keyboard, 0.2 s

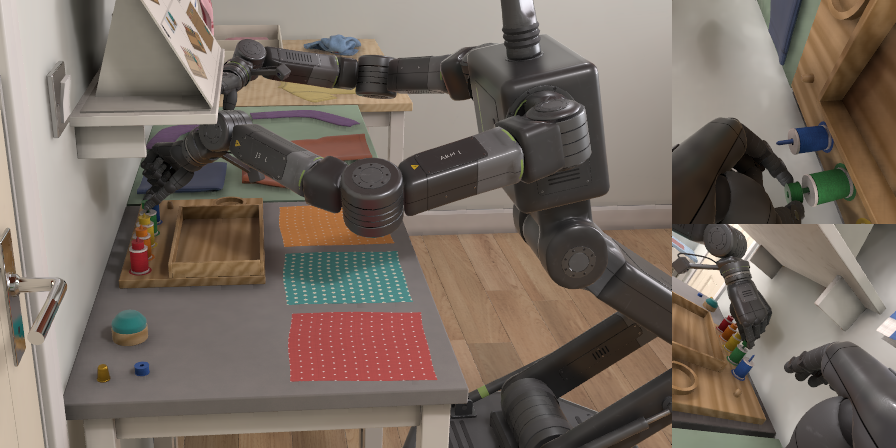R -255 569 1927, -22 82 -53, -32 -57 -75, 96, tips 15 -12 123, 21 106 124, 4 106 125, -13 107 122, -28 104 102. L -334 618 1631, -67 71 -21, 30 0 -95, 6, tips 15 -32 124, 16 -61 125, 7 -45 63, -10 -43 56, -22 -42 51. Base. Camera 1478, 0 38 93, 100 0 0

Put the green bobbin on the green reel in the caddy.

L> f5 x6
